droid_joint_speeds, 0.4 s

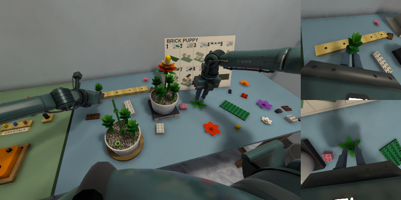R joints 102 65 -122 87 -84 69 -151, 467 -425 48, 0 0 -100, -16 -99 0, 24. L joints 83 32 -106 87 -137 25 -127, 624 57 71, 64 -46 -61, -58 -82 1, 8. Torso joints 347. Base. Head -19 45. Camera 106 -27 497, 67 -23 -71, -33 -94 0

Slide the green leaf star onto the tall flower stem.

[0.00, 0.00, 0.00, 0.00, 0.00, 0.00, 0.00, 0.78, 0.11, 0.53, -0.14, 0.89, -0.21, -0.02, -0.04, 1.00, 0.000, 0.000, 0.000, 0.000, 0.00, 0.00]
